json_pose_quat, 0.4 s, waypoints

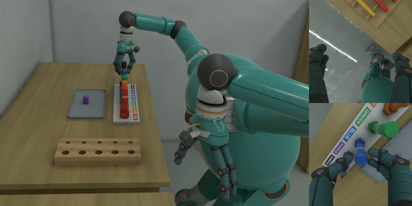R 380 -402 143, 3 4 -100, 73 68 5, 29, tips 0 -24 145, 12 23 147, -12 22 147. L 239 498 215, 0 0 -100, 57 -82 0, 126, tips 0 75 145, 12 -74 147, -12 -74 147. Base. Camera 434 1098 653, -12 -91 -40, -99 11 5
{"right": {"position": [0.380, -0.402, 0.143], "rotation": [0.004, 0.398, 0.917, 0.025], "gripper": 0.029, "thumb": [0.000, -0.024, 0.145], "index": [0.012, 0.023, 0.147], "middle": [-0.012, 0.022, 0.147]}, "left": {"position": [0.239, 0.498, 0.215], "rotation": [0.000, -0.955, -0.297, 0.000], "gripper": 0.126, "thumb": [0.000, 0.075, 0.145], "index": [0.012, -0.074, 0.147], "middle": [-0.012, -0.074, 0.147]}, "base": [0.000, 0.000, 0.000]}

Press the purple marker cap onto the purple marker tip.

{"right": {"position": [0.407, -0.394, 0.184], "rotation": [0.005, 0.409, 0.912, 0.024], "gripper": 0.031, "index": [0.012, 0.023, 0.146], "middle": [-0.012, 0.023, 0.146]}}
